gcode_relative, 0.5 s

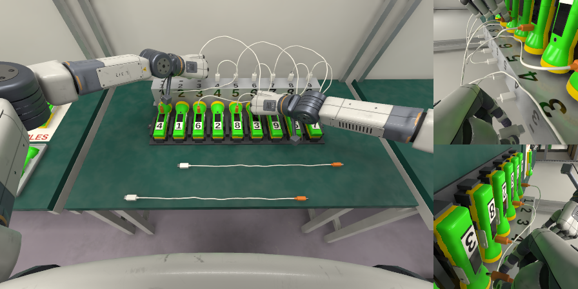R 657 -149 92, 79 2 -61, -1 100 1, 1, tips 16 35 124, 16 58 125, 6 45 63, -10 43 56, -22 42 51. L 767 68 150, 79 0 -62, 1 100 1, 4, tips 17 -33 124, 15 -61 125, 7 -45 63, -10 -43 56, -22 -41 51. Base. Head 0 55. Camera 122 0 605, 57 0 -82, 0 -100 0

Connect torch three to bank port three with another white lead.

T1 G91 G1 X0.1 Y2.2 Z-8.7 A0.6 B-1.9 C0.0 S0.0
T2 G91 G1 X0.6 Y2.2 Z-10.9 A-0.1 B-2.2 C0.0 S0.0
